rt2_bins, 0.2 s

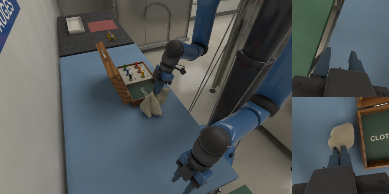R 385 -121 145, 33 -4 -94, -11 -99 0, 6. L 522 274 92, 34 3 -94, 9 -100 0, 42. Base. Camera 716 393 691, -34 -64 -69, -88 48 -1

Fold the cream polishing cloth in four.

0 128 128 128 128 128 128 246 128 128 128 128 128 128 142 128 128 128
